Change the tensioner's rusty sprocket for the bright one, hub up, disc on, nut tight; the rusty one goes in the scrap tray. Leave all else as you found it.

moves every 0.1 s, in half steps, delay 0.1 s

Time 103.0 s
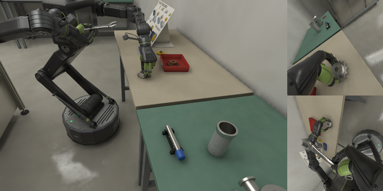C538 R442557442528485595534594505001t515538624i524554626m506554625r490543555l478542550e345559407 L506614449500600500467499594040t515482624i524427626m506428626r490458557l478459551e485561548

L498430502
L498416504e496458496
L498412510e496452500
L500416518e498454510
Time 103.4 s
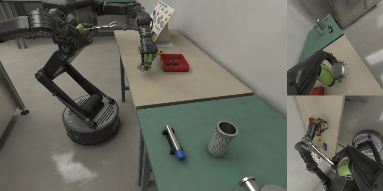C538 R442557442528485595534594505001t515538624i524554626m506554625r490543555l478542550e345558407 L505598450500600500467500594040t515482624i524427626m506428626r489458556l478458551e485553548

L504442548500490500500e512464540
L508460578500480500500e522466574
L509480598500476500500e524472590
L509492600500476500500e518478590
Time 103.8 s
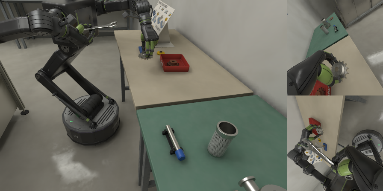C538 R442557442528485595534594505001t515538624i524554626m506554625r490543555l478542550e345559407 L507589464500600500456500590040t515482624i524427626m506428626r489458556l478458551e489545562

L509496602502476500500
L509498602502476502500
L509496598500476502500
L509496600500474500500
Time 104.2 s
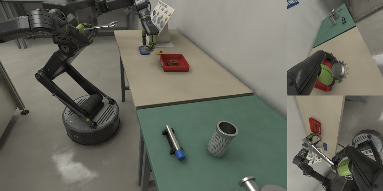C538 R442557442528485595534594505001t515538624i524554626m506554625r490543555l478542550e345559407 L509590485500600500440500580040t515482624i524427626m506428626r489458556l478458551e491543582

L509496600502476500500e492488584
L509498602502476500500e488490582
L509496600502476500500e484496580
L509498600502476502500e480500580
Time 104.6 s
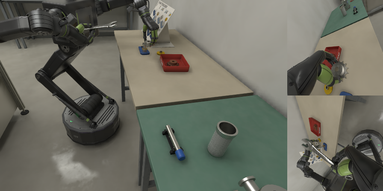C538 R442557442528485595534594505001t515538624i524554626m506554625r490543555l478542550e345559407 L512590506500600500426500568040t515482624i524427626m506428626r489458556l478458551e489542601

L509496600500476500500e476504578
L509496598500476500500e474508574
L508498584502480500500e474504564
L506496564502486500500
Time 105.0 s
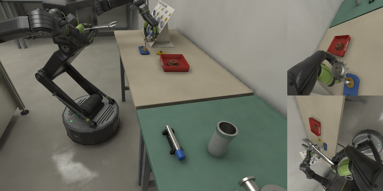C538 R442557442528485595534594505001t515538624i524554626m506554625r490543555l478542550e345559407 L514590526500600499416500554040t515482624i524427626m506428626r489458556l478458551e483543617

L502496536502492500500
hold
hold
hold
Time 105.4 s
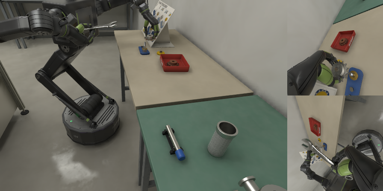C538 R442557442528485595534594505001t515538624i524554626m506554625r490543555l478542550e345559407 L514590531500600500414500551040t515482624i524427626m506428626r489458556l478458551e482544620

hold
hold
L486500500
L472506496
L466508492
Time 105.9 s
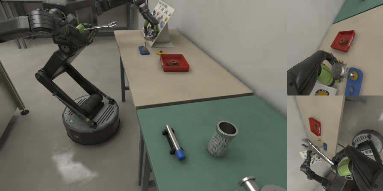C538 R442557442528485595534594505001t515538624i524554626m506554625r490543555l478542550e345559407 L512590530500600500414500551040t515482624i524427626m506428626r489458556l478458551e482544620

L468508492
L476512496
L484514498
L492516500
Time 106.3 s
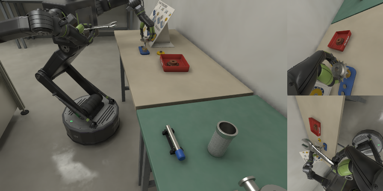C538 R442557442528485595534594505001t515538624i524554626m506554625r490543555l478542550e345559407 L507594529500600500414500551040t515482624i524427626m506428626r489458556l478458551e483544619

L496518502
L498520502
L500518502
L500518502
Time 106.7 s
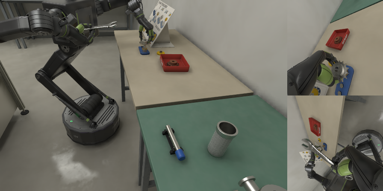C538 R442557442528485595534594505001t515538624i524554626m506554625r490543555l478542550e345559407 L506598528500600500414500551040t515482624i524427626m506428626r489458556l478458551e483547618

L498518502
L498518502
L500518504
L500518504e500502502
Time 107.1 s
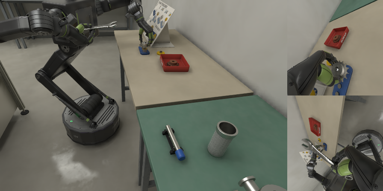C538 R442557442528485595534594505001t515538624i524554626m506554625r490543555l478542550e345559407 L506603528500600500414500551040t515482624i524427626m506428626r489458556l478458551e484549618

L500514502
L498508502
hold
hold
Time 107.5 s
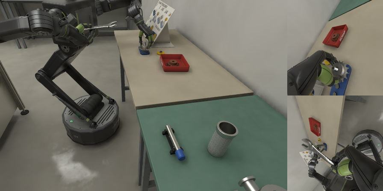C538 R442557442528485595534594505001t515538624i524554626m506554625r490543555l478542550e345559407 L506606528500600500414500551040t516482624i524427626m507428626r489458556l478458551e484549618

hold
L500496502t503478495
L500498502t501489498i499505499m500505498
Lt500501500i500499500m500499500
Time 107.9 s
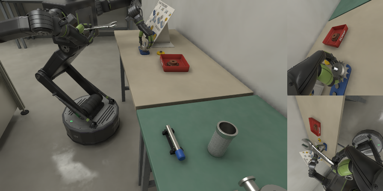C538 R442557442528485595534594505001t515538624i524554626m506554625r490543555l478542550e345559407 L506606528500600500414500551040t516483624i524427626m507428626r489458556l478458551e484549618

Lt499502500i500498500m500497500
Lt500504500i500496500m500496500
Lt500509500i500489500m500487500r500501502l500501502
Lt500508500i500491500m500490500r500501504l500501503
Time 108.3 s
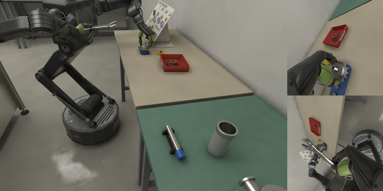C538 R442557442528485595534594505001t515538624i524554626m506554625r490543555l478542550e345559407 L506606528500600500414500551052t516488625i524421626m507422626r489458556l478459551e484549618

Lt499504500r501503505l501502506
Lt499500500i499499500r500501506l500500504
R504496512500498500500 L500488502t500503500i499495500m500495500l500500502
R510496526500496500500 L500474502t500504500r500499503l500500502
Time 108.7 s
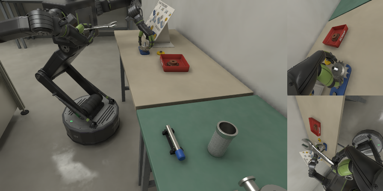C538 R442557443527485595534594505001t515538624i524554626m506554625r490543555l478542550e346559406 L506606528500600500414500551063t515492625i524414626m507414626r490460563l478460556e484549618

R518498542500494500500 L500456502r500500502
R524498554498492500500 L500446504r500500502
R526498562498488500500 L516450502500498500500l501500501
R528498562500488500500 L542466500498496502500l501500501
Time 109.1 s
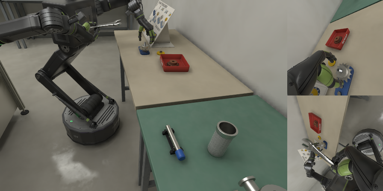C538 R446557453521486597533594507001t515538624i524554626m506554625r490543555l478542550e353560404 L508596528500600500414500551070t515496625i523411626m507411626r490460566l478460558e483545618

R528498562500490500500 L562484498500494502500
R528496560500490500500 L572496498500492500500l500500501e508498484
R528496560500490500500 L576500498500490498500l500501501e510500480
R526498560500490498500 L578500500498492498500e510502478
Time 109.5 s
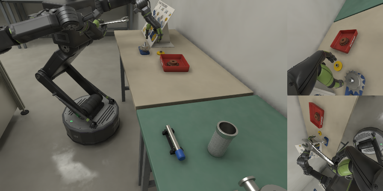C538 R452557466513485598532594510001t515538624i524554626m506554625r490543555l478542550e365561401 L523594528499600500411499546070t515496625i523411626m507411626r490460566l478461559e485545614

R522498556500490498500 L566514500498494500500
R518498546500492500500e546500494 L550530500500494500500
R512496530500496500500e528496496 L530538500
Re512498500 L512538500500498498500
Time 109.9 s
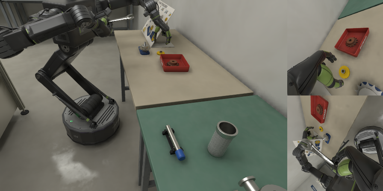C538 R457557475508485599532594512001t515538624i524554626m506554625r490543555l478542550e374561400 L534599527499600500409499542070t515496625i523411626m507411626r490460566l478461560e487547611

L500528502
Rt503513495m500496498
hold
hold
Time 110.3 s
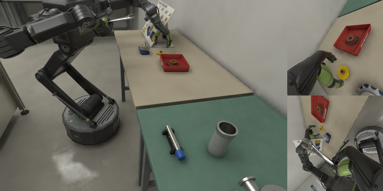C538 R456556476508485599532594512001t516538624i524554626m507554625r490543555l478542550e374562400 L534603527499600500409499542070t515496625i523411626m507411626r490460566l478461560e487549611

hold
hold
L498502502
L498522502
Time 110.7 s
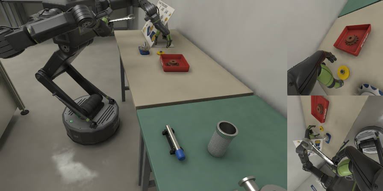C538 R457557475508485599532594512001t516538624i524554626m507554625r490543555l478542550e374562400 L534604527500600500409499542070t515496625i523411626m507411626r490460566l478461560e487549611

L500544504
L500552504
L500544504
L498536502
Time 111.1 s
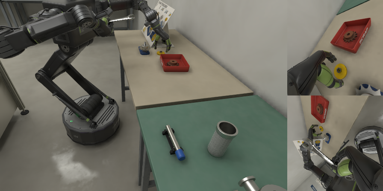C538 R457557475508485599532594512001t516538624i524554626m507554625r490543555l478542550e374562400 L535613527499600500409499542070t515496625i523411626m507411626r490460566l478461560e488554610

L498528502
L498516502
hold
Lm500499500
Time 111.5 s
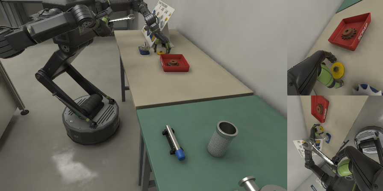C538 R456557475508485599532594512001t516538624i524554626m507554625r490543555l478542550e374562400 L535617527500600500409500542070t515496625i523411626m507411625r490460566l478461560e488556610

Lt500496500i500504500m500505500
hold
L498502502t500496500i500504500
R498498504 Lt500496500i500504500m500505500
Lt500496500i500504500m500505500
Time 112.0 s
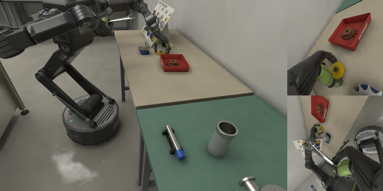C538 R457557475508485599532594512001t516538624i524554626m507554625r490543555l478542550e374562400 L535617527500600500409500542062t515492625i523415626m507415625r490460566l478461560e488556610

Lt500496500i500504500m500505500
Lt500496500i500505500m500505500
Lt500496500i500505500m500505500
Lt500496500i500501500m500505500
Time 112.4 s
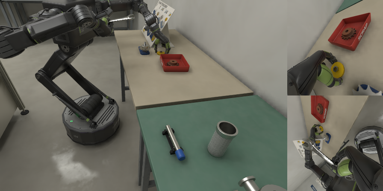C538 R457557476508485599532594512001t516538624i524554626m507554625r490543555l478542550e374562400 L535617527500600500409500542053t515488625i523420626m507420625r490460566l478461560e488556610

Lt500501500m499500500
Rt501513496 Lt500495500i500503500m500501500
Lt500490499i500505499m500504499r500500497l501499498
Lt501486498i500507499m500506499
Lr500500497l501499497
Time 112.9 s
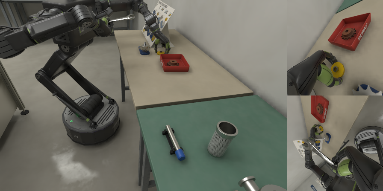C538 R457557476508485599532594512001t515538624i524554626m507554625r490543555l478542550e374562400 L535617527500600500409500542051t515487624i524421625m506420625r490460564l479460558e488556610

Lt501487498i499508499m500507499r500500497
Ll500500498
Lr500500497l500500498
L498500502
L498490504r500499497l500499498
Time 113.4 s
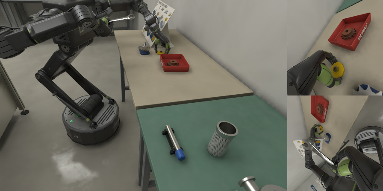C538 R457557476508485599532594512001t515538624i524554626m507554625r490543555l478542550e374562400 L535617527500600500409500542051t515487624i524421625m506421625r490460560l479460555e488556610

L498476504
L498454502r500499497l500499498
L498440500e496466500
L498432500
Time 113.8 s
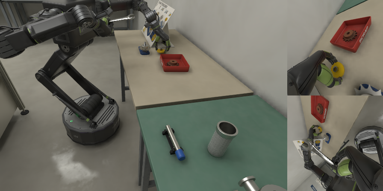C538 R457557476508485599532594512001t515538624i524554626m507554625r490543555l478542550e374562400 L535609528500600500409500542051t515487624i524421625m506421625r490459557l478459552e488552611

L496432502r500499499l500499498
L490434504
L480440506500498500500
L460458512500490500500
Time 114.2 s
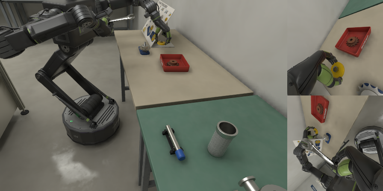C538 R457557476508485599532594512001t515538624i524554626m507554625r490543555l478542550e374562400 L533596528500600500409500541051t515487624i524421625m506421625r490458556l478458551e486546612

L442476518500480500500
L432490522500478500500
L430496520500480500500e490484514
L440498518500484500500
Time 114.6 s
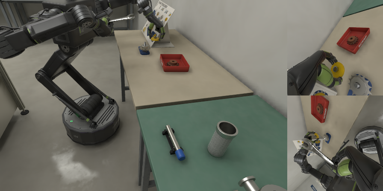C538 R456557476508485599532594512001t515538624i524554626m507554625r490543555l478542550e375562400 L519593532500600499404500528051t515487624i524421625m506421625r490458556l478458550e484543615

L454500514502486502500
L474500508
hold
L498498502500500500500
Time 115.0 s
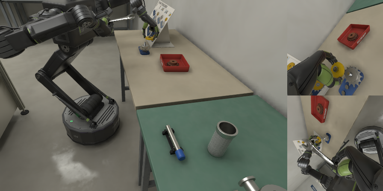C538 R457557476508485599532594512001t515538624i524554626m507554625r490543555l478542550e375562400 L513593533500600500402500522051t515487624i524421625m506421625r490458556l478458550e483542616

hold
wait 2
L488502494
L478506488
L474506484
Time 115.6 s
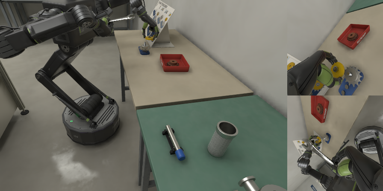C538 R457557476508485599532594512001t515538624i524554626m507554625r490543555l478542550e375562400 L512594532500600500402500522051t515487624i524421625m506421625r490458556l478458550e484542615

L476506486
L476508486
L478510488
L486512494
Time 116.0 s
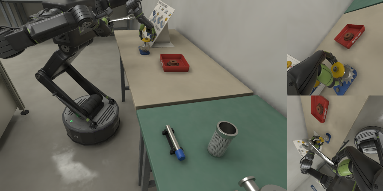C538 R457557476508485599532594512001t515538624i524554626m507554625r490543555l478542550e375562400 L507596529500600500402500522051t515487624i524421625m506421625r490458556l478458550e486542611

L494512498
L498508502
hold
hold
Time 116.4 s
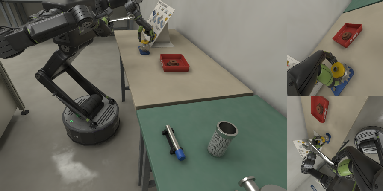C538 R457557476508485599532594512001t515538624i524554626m507554625r490543555l478542550e375562400 L506598528500600500402500522051t515487624i524421625m506421625r490458556l478458550e486543611

hold
hold
L500504502
L500510502
L498514502
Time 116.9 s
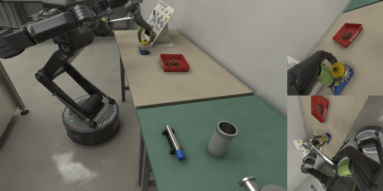C538 R457557476508485599532594512001t515538624i524554626m507554625r490543555l478542550e375562400 L506599528500600500402500522051t515487624i524421625m506421625r490458556l478458550e486544611

L498514502
L498514502e500500498
Rt503513496 L498514502
R498496502
